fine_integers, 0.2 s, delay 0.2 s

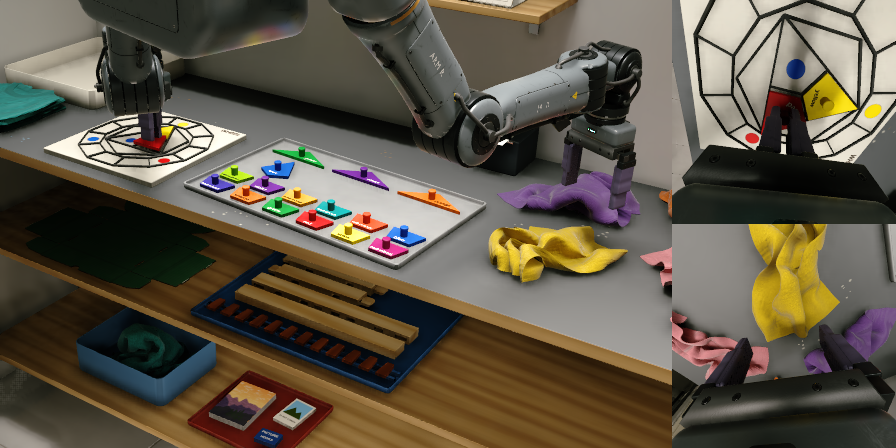R 606 -236 124, 0 0 -100, 15 99 0, 94. L 275 604 43, 0 0 -100, 94 34 0, 13. Base. Camera -629 -980 768, 59 66 -46, 75 -66 2
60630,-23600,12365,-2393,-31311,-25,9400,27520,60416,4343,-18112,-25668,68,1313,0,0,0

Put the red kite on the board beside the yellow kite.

60682,-23586,12381,-2394,-31314,-27,9400,27511,60499,3309,-18113,-25678,29,28,-13,-6,1
